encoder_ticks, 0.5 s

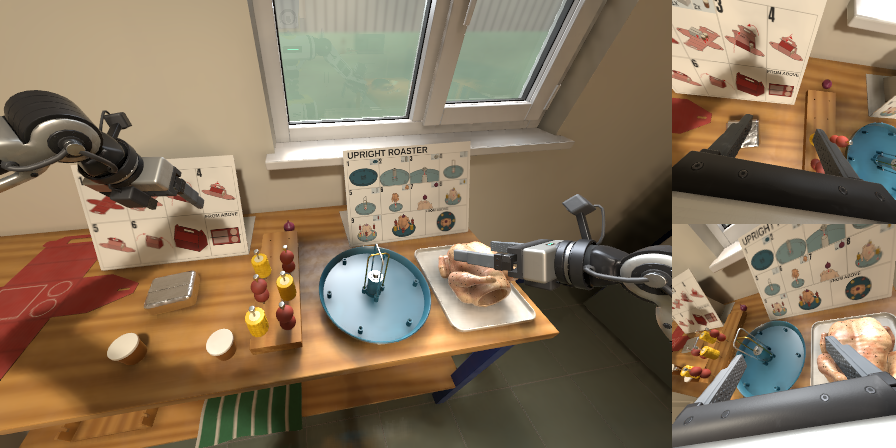R joints 2 48 2 122 -110 60 -1, 460 -238 219, 63 54 -56, 50 -83 -24, 110. L joints 69 79 -60 116 -110 78 45, 466 371 283, 49 6 -87, 14 -99 1, 84. Torso joints 475. Base. Head 6 41. Camera 124 9 556, 75 8 -66, 11 -99 0
2069,2593,2072,3432,799,2731,2033,110,2837,2946,1364,3372,798,2941,2556,84,475,0,0,2048,2118,2516

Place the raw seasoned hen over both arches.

1821,2450,2266,3460,825,2582,1795,110,2838,2945,1364,3373,798,2942,2556,84,475,0,0,2048,2118,2516
